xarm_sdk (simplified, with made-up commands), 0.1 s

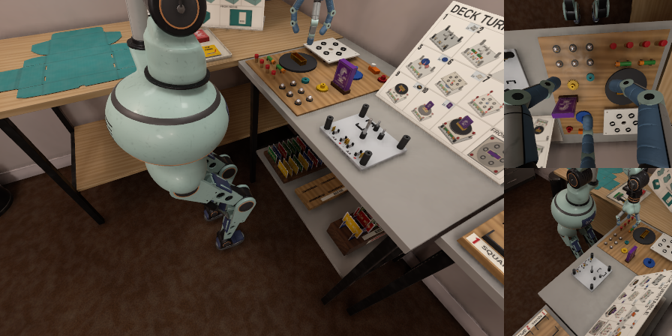R 353 -9 983, 0 1 -100, 55 83 0, 79, tips 0 -54 147, 38 22 147, -38 22 147. Base. Camera -155 -623 1278, 30 57 -77, 89 -45 2
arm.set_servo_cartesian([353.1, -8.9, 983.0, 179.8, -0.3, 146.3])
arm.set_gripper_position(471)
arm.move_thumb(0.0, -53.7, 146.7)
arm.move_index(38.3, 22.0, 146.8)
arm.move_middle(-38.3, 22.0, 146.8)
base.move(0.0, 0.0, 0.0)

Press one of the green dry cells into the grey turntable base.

arm.set_servo_cartesian([356.5, 9.9, 965.0, 179.8, -0.3, 138.3])
arm.set_gripper_position(349)
arm.move_thumb(0.0, -44.7, 146.7)
arm.move_index(27.3, 16.0, 146.9)
arm.move_middle(-27.3, 16.0, 146.8)
base.move(-0.2, 0.0, 0.0)
